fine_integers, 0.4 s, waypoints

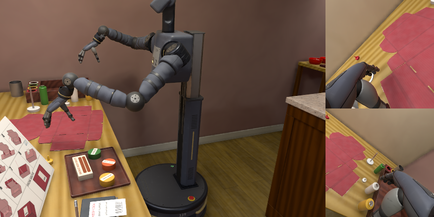R 478 -381 1077, 0 0 -100, 100 0 0, 96, tips 15 -12 123, 21 106 124, 4 106 125, -13 107 122, -28 104 102. L 661 211 911, -17 2 -98, -98 12 17, 96, tips 15 12 123, 21 -106 124, 4 -106 125, -13 -107 122, -28 -104 102. Base. Camera 554 1522 1480, -28 -88 -37, -96 29 2
47772,-38071,107694,-22208,-22209,1,9600,1495,-1205,12306,2111,10566,12423,395,10634,12532,-1254,10670,12162,-2812,10437,10222,66100,21100,91129,20013,-22606,-1959,9600,1509,1198,12309,2106,-10568,12422,400,-10623,12529,-1251,-10688,12155,-2813,-10441,10220,0,0,0

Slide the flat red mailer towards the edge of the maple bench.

55022,-35813,99629,-22758,-20549,-38,9600,1492,-1200,12307,2112,10562,12425,393,10631,12533,-1256,10666,12164,-2813,10435,10223,66096,21065,91176,20013,-22609,-1953,9600,1509,1198,12309,2106,-10568,12422,400,-10623,12529,-1251,-10687,12155,-2813,-10441,10220,4,0,1
